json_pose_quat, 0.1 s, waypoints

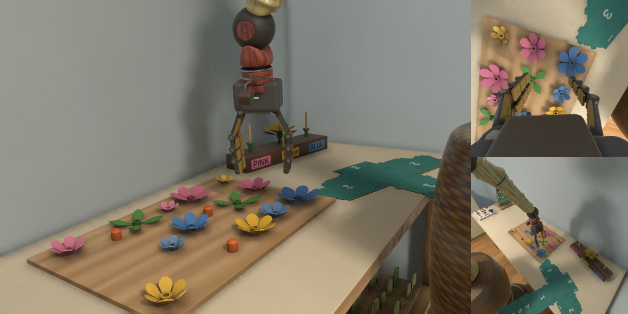R 551 41 98, 5 -10 -99, -88 -47 1, 88. Base. Camera -35 701 350, 69 -68 -26, -71 -70 -5
{"arm": {"position": [0.551, 0.041, 0.098], "rotation": [0.032, 0.855, -0.516, 0.046], "gripper": 0.088}, "base": [0.000, 0.000, 0.000]}

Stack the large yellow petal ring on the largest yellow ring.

{"arm": {"position": [0.522, 0.084, 0.088], "rotation": [0.029, 0.860, -0.507, 0.044]}, "base": [0.000, 0.001, 0.000]}
